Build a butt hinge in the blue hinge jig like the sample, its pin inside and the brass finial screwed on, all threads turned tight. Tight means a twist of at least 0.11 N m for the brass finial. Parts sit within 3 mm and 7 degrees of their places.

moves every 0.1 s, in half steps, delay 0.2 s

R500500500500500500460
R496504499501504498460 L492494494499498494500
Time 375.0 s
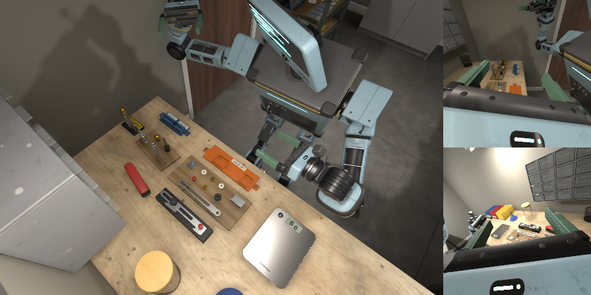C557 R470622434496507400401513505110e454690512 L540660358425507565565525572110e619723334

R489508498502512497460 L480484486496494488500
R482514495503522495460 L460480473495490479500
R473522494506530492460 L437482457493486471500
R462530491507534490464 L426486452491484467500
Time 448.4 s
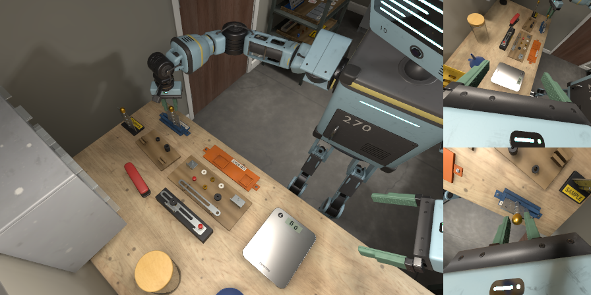C557 R452701426500600500402500479029e516650470 L578629288432564537548500588110e672645278

R500500500502390501500
R500500500502392501500
R500500500500390500500
R500500500500392500500
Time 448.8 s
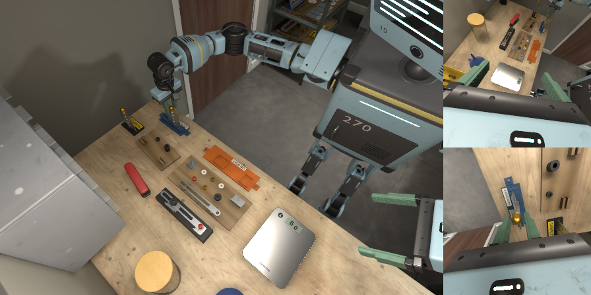C557 R452701426500600500440500420029e516651469 L578629288432564537548500588110e672645278

R500500500500392500500
R500500500500398500500
R500500500500436500500
hold
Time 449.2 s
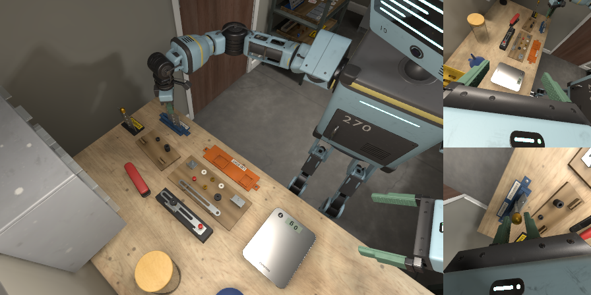C557 R452701426500600500518500402029e516651469 L578629288432564537548500588110e672645278

hold
hold
R500500500500500500471
hold
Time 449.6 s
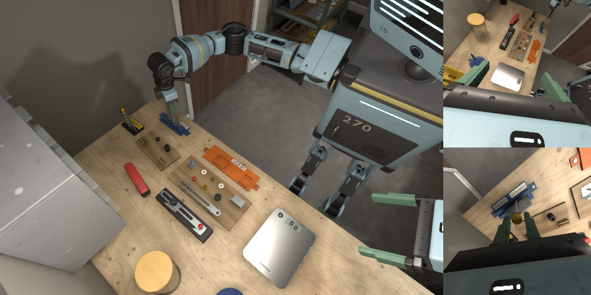C557 R452701426500600500545500411029e516651469 L578629288432564537548500588110e672645278

hold
hold
R500500500500524500500
R500500500500568500500
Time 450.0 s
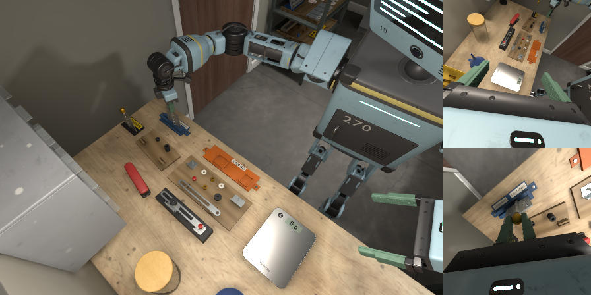C557 R452701426500600500545500411019e516651469 L578629288432564537548500588110e672645278

R500500500500598500500
R500500500500608500500
R500500500500608500500
R500500500498610499500
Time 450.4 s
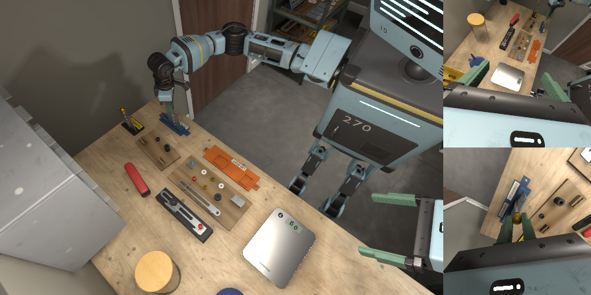C557 R452701427500600500493500400019e516651469 L578629288432564537548500588110e672645278

R501500498498610499500
R501500498500610500500
R501500498500608500500
R500500500498608499500
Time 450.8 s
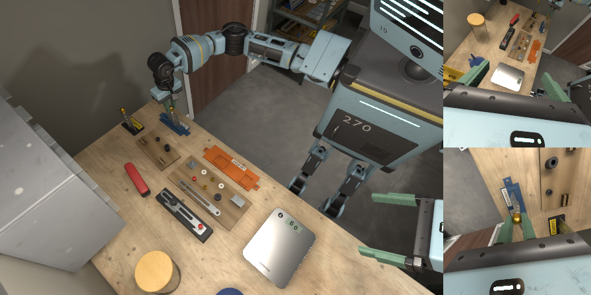C557 R452701427500600500422500438019e516651469 L578629288432564537548500588110e672645278

R500500500497608501500
R501500498497610501500
R499500497498610499500
R498500499498608499500
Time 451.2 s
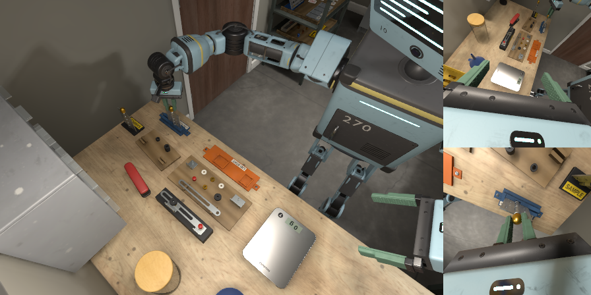C557 R452701427499600500401499515019e516650470 L578629288432564537548500588110e672645278

R498500499500608500500
R500500500500610500500
R500500500499610502500
R500500500497608501500
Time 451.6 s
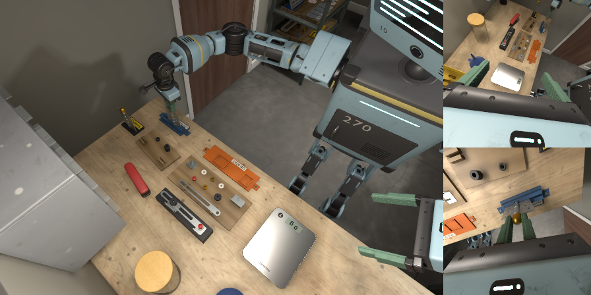C557 R452701426500600500444500583019e516651470 L578629288432564537548500588110e672645278

R500500500498608499500
R498500499498608499500
R499500497500610500500
R499500497500610500500
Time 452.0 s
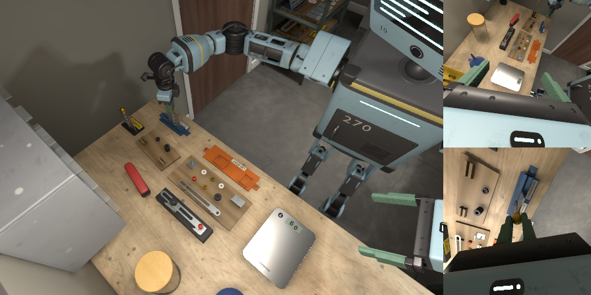C557 R452701427499600500522500598019e516650470 L578629288432564537548500588110e672645278

R500500500499608502500
R500500500497608501500
R498500499497608501500
R498500499498610499500
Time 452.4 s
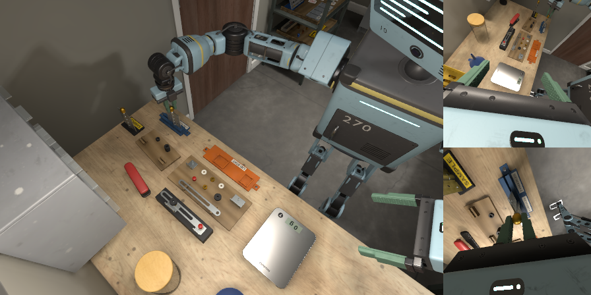C557 R452701427499600501586500550019e516651470 L578629288432564537548500588110e672645278

R498500499500610500500
R500500500500608500500
R500500500499584502500
R500500500499540502500
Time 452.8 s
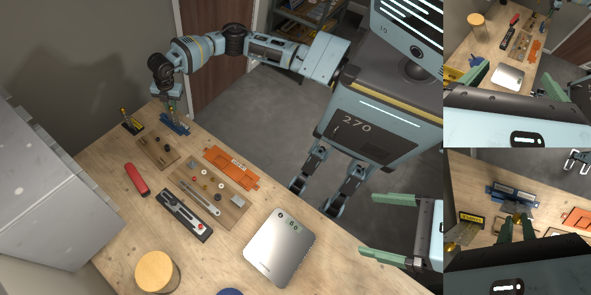C557 R452701426500600501596500471019e516651469 L578629288432564537548500588110e672645278

hold
R498500499500502500500
hold
hold
